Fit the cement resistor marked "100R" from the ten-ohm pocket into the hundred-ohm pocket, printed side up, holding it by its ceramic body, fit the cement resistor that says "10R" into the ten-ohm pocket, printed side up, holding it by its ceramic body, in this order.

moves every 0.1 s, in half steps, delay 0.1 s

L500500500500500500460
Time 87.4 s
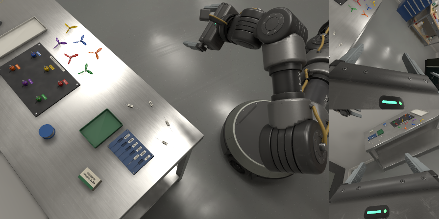C564 R601653476426540446445512583110e693659544 L524643390453561564551460576110e561616287

L494508491498496500460e518484493
L483522474496488499460e543458486
L471538452492478498460e564436486
L460550433490470498460e557442491
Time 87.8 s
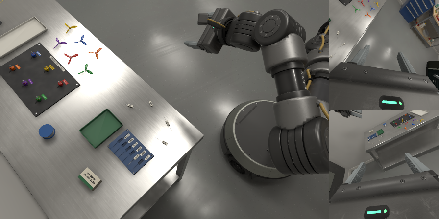C564 R600653476426540446445512583110e693659544 L521646387450563560547461579071e565613286

L452560421488464500462e531468498
L447566418488460500500
L445570416486460497500
L443568414486460497500
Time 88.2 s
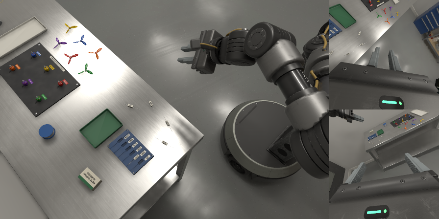C564 R601653476426540446445512583110e693659544 L512658372438567541525467591026e572605285

L445566414486460499500
L447566414486460499500
L447568416486460499500
L445568416486458499500
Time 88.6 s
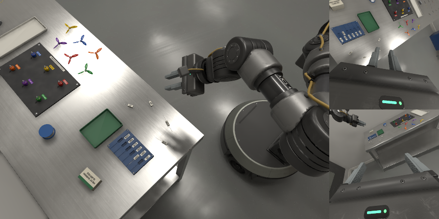C564 R601653476426540446445512583110e693659544 L499673353431571514496477597026e566607287

L445570416486458499500
L447570414486458497500
L447568416486460497500
L447568414486460497500
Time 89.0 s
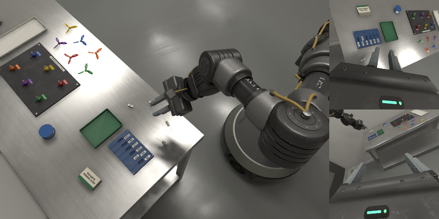C564 R601653476426540446445512583110e693659544 L488687336432572487468486594026e556612292

L447570418486460499500e443548534
L448572421486460499500e439550541
L454576432486462499500e438556545
L460576445488464500500e446576538
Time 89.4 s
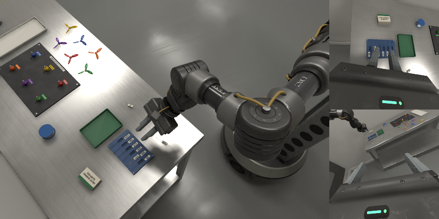C564 R601653476426540446445512583110e693659544 L479699321438571466447494584026e548618297

L471570460490472498500e461590525
L485552473494482499500e480580508
L493536484496490499500e489558504
L496526491498494502500e493540503
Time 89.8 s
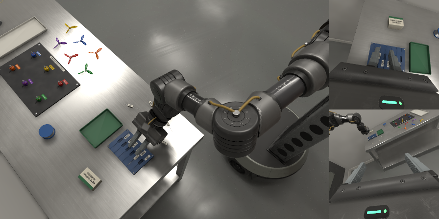C564 R600653476426540446445512583110e693659544 L473711314446569452433500575026e540633303

L499518494498496500500e496526501
L498506500
hold
hold
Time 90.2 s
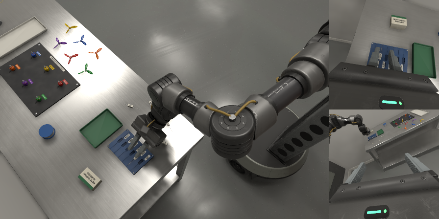C564 R601653476426540446445512583110e693659544 L473714313447568450432501573026e539639303

hold
hold
L502512498500498500489
L503526496e489480516
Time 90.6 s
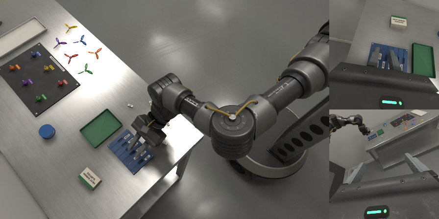C564 R601653476426540446445512583110e693659544 L473714313447568450432500573026e539639303

L503536494e491484517
L501538494e489494514
L501536494e489494516
L501532496e489496516
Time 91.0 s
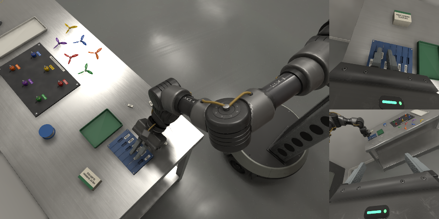C564 R601653476426540446445512583110e693659544 L473721312447568449431500572015e537636307

L502524500e492502511
L502516502e494500509
hold
L500502500
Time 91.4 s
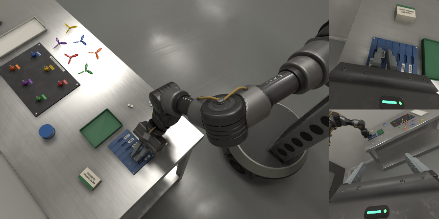C564 R601653476426540446445512583110e693659544 L473726312447568449431500572015e535635309

hold
hold
L500500500500500500497
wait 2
L500500500500500500497
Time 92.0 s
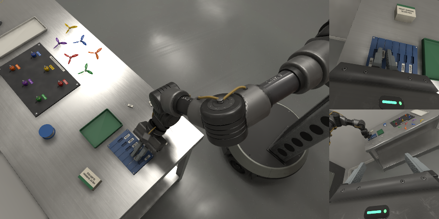C564 R601653476426540446445512583110e693659544 L473726312447568449431500572012e535635310

hold
L500500500500500500497
hold
hold
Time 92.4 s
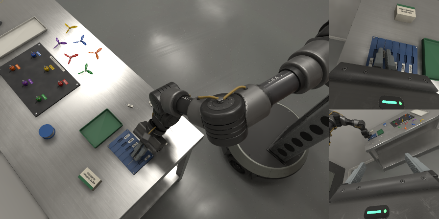C564 R601653476426540446445512583110e693659544 L473726312447568449431500572008e535635310

L500498500
L500492500
L500486500
L500482500
L495480505
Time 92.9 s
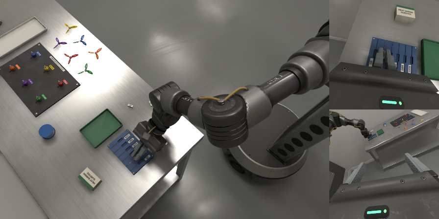C564 R601653476426540446445512583110e693659544 L473725312447568449431500572008e535635309

L482476517
L465478534
L449486553
L441498564
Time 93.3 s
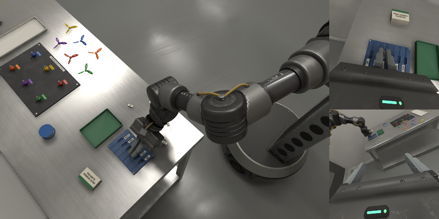C564 R601653476426540446445512583110e693659544 L470720315447568449431500572008e533631313

L443504562
L456512548
L474518530
L487518514
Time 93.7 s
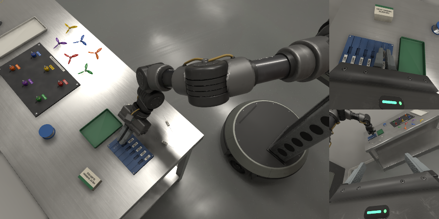C564 R601653476426540446445512583110e693659544 L459721327447568449431501572008e525628332

L497510504
hold
hold
hold
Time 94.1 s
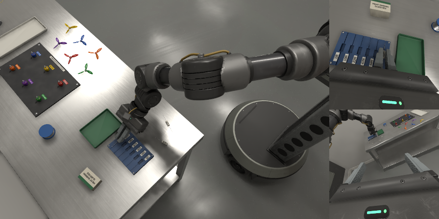C564 R601653476426540446445512583110e693659544 L457724328447568449431500572008e523630335

L500502500
L500504500
L500506500
L500506500e498496512
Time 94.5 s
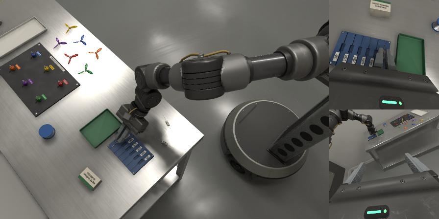C564 R601653476426540446445512583110e693659544 L457724328447568449431500572008e523630336

L500508500e495490524
L500508500e494488529
Le496492520
hold
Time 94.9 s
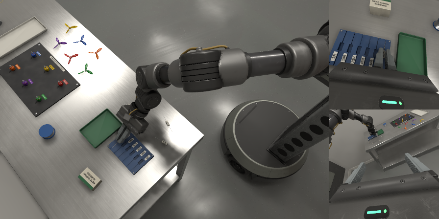C564 R601653476426540446445512583110e693659544 L457726328447568449431500572008e522629340

hold
hold
hold
L500500502500500500518
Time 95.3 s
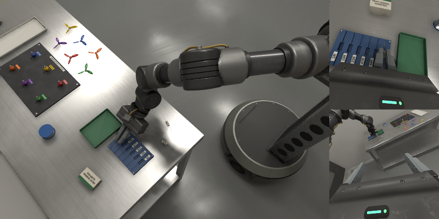C564 R601653476426540446445512583110e693659544 L457726328447568449431500572008e522628340

hold
hold
hold
L502494498
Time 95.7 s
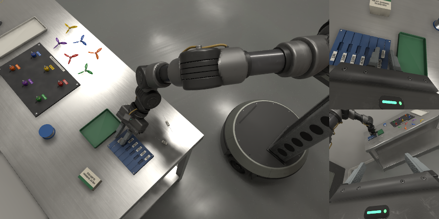C564 R601653476426540446445512583110e693659544 L457726328447568449431500572026e522628341

L502486500
L502478500500504500500
L500472502500512500500
L503470505500522500500
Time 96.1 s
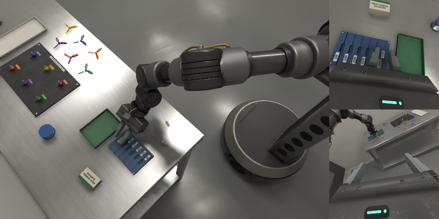C564 R601653476426540446445512583110e693659544 L457723329446568450432500574026e523627339

L508470512500530500500
L515474519500536500500
L517482526500540500500
L521490530500540500500
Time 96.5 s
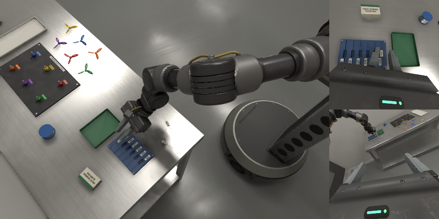C564 R601653476426540446445512583110e693659544 L459717331437568463450500586026e527621328

L522496533500540498500
L522500535500540498500
L522500535500540500500
L524500533500540500500
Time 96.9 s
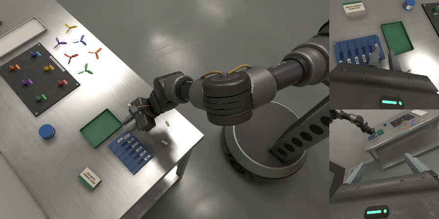C564 R601653476426540446445512583110e693659544 L464717339429569484479501598026e535619314

L524500533500540500500
L524500533500540498500
L524500533500540498500
L522498533500540500500
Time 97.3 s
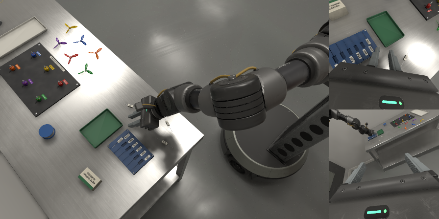C564 R601653476426540446445512583110e693659544 L468717345428569501503501600026e538616311

L524500533500542500500
L524500533500542498500
L524500533502540498500
L524498533502540500500
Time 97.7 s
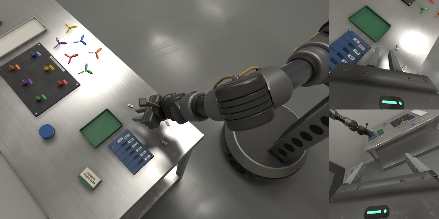C564 R601653476426540446445512583110e693659544 L473716351432570521531501595026e540613310

L524500533500540500500
L524500531500540500500e500496502
L526500532500540498500
L526500532500540498500
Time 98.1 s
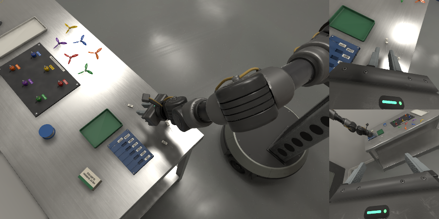C564 R601653476426540446445512583110e693659544 L478717358440570539556501583026e540612309

L524500533500540500500
L524502531500540500500
L524504531500540498500
L523510529500538498500
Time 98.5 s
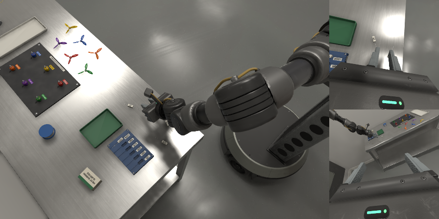C564 R601653476426540446445512583110e693659544 L483717364454570554576501564026e540612309

L520516524500536498500
L515520517500530500500
L508522510500522500500
L503518505500512500500
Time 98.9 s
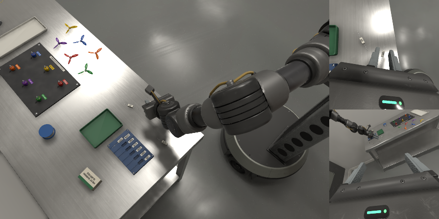C564 R601653476426540446445512583110e693659544 L487721369469571563590501544026e539617309

L502508500500506498500
hold
L502500500500500500500
hold
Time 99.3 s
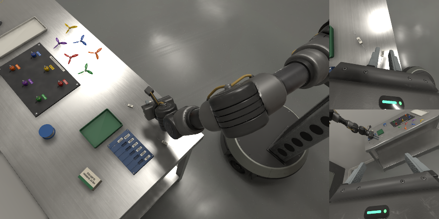C564 R601653476426540446445512583110e693659544 L487722369471571564591500541026e538619309

hold
L497508506500500500497
L494516509
L494522511500498500500
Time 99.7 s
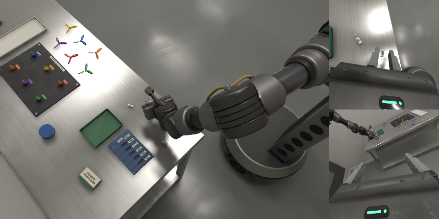C564 R601653476426540446445512583110e693659544 L487723369471571564591500541023e538620308

L495522507500498500497
L497518504
L498512502500500500497
hold
